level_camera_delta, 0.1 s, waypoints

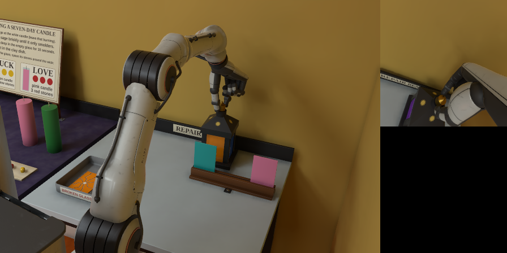R 139 573 1313, -1 100 -2, 62 2 78, 18, tips 21 39 177, 21 94 178, 9 62 101, -14 58 87, -31 57 79. Base. Camera 1667, 2 45 89, 100 -4 0

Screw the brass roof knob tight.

R501498500503464500501t499500500i500499500m500500504r500499506l501499505 B500501500
